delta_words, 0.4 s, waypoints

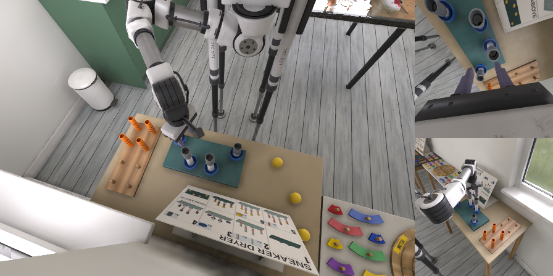R -108 572 283, 1 100 0, -51 0 -86, 47. Base. Camera 815, -5 90 43, 100 6 0

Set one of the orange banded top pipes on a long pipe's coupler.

R left 115 down 52 away 82 tipaway 0 B500500500
